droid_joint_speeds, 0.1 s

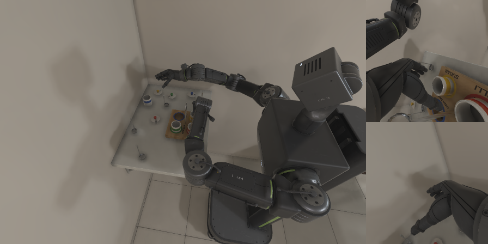R joints 40 58 -23 116 29 -65 117, 612 -310 258, 75 52 -41, 57 -82 -1, 81, tips 13 -9 104, 18 87 105, 3 87 105, -10 88 102, -23 85 87. L joints 85 -6 -89 88 74 -48 -20, 401 -265 114, 37 -17 -91, 35 94 -3, 79, tips 12 6 104, 18 -85 105, 3 -86 105, -10 -84 102, -23 -81 89. Torso joints 698. Camera 387 398 804, 9 -64 -77, -99 -15 1

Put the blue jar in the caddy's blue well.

[0.50, -0.36, -0.48, -0.96, 0.00, -0.23, -0.81, 0.00, 0.000, 0.000, 0.000, 0.000, 0.000, 0.000, 0.000, 0.000, 0.000, 0.000, 0.000, 0.000, 0.000, 0.000, 0.000, 0.12, 0.52, 0.11, 1.01, -0.19, -0.24, 0.57, 0.00, 0.000, 0.000, 0.000, 0.000, -0.010, -0.005, 0.000, 0.000, 0.000, 0.000, 0.000, 0.000, 0.000, 0.000, 0.000, 0.000]
